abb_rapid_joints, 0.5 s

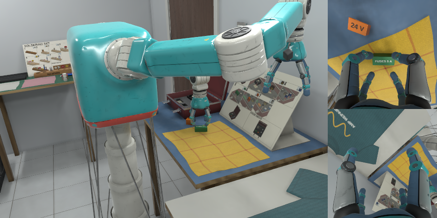R joints 67 81 -47 99 -82 103 125, 438 -416 344, 0 0 -100, 0 100 0, 126, tips 0 -73 123, 72 0 123, 0 72 123, -72 0 123. L joints 64 24 -80 93 -113 80 102, 387 56 48, -1 1 -100, 93 36 -1, 58, tips 0 36 122, 35 0 123, 0 -36 123, -36 0 123. Torso joints 524. Base. Camera -145 -1058 620, 29 88 -37, 94 -34 -7
T_ROB_R: MoveAbsJ [66.5,81.3,-47.4,99.3,-82.2,102.9,124.6], vmax, fine, tool0;
T_ROB_R: g_MoveTo 126.1;
T_ROB_R: Set_thumb [0.0,-72.6,123.2];
T_ROB_R: Set_index [72.4,0.0,123.3];
T_ROB_R: Set_middle [0.0,72.4,123.3];
T_ROB_R: Set_ring [-72.4,0.0,123.3];
T_ROB_L: MoveAbsJ [63.8,24.4,-80.2,92.6,-113.1,80.1,102.3], vmax, fine, tool0;
T_ROB_L: g_MoveTo 58.1;
T_ROB_L: Set_thumb [0.0,35.7,122.4];
T_ROB_L: Set_index [35.1,0.0,122.8];
T_ROB_L: Set_middle [0.0,-35.8,122.8];
T_ROB_L: Set_ring [-35.8,0.0,122.7];
Set_torso [523.8];
Set_base [0.0,0.0,0.0];

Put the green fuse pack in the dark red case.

T_ROB_L: MoveAbsJ [61.8,22.9,-81.7,89.5,-115.0,77.7,101.2], vmax, fine, tool0;
T_ROB_L: g_MoveTo 41.4;
T_ROB_L: Set_thumb [0.0,24.7,122.5];
T_ROB_L: Set_index [24.1,0.0,122.8];
T_ROB_L: Set_middle [0.0,-24.8,122.8];
T_ROB_L: Set_ring [-24.8,0.0,122.7];
Set_base [-0.1,0.0,0.0];
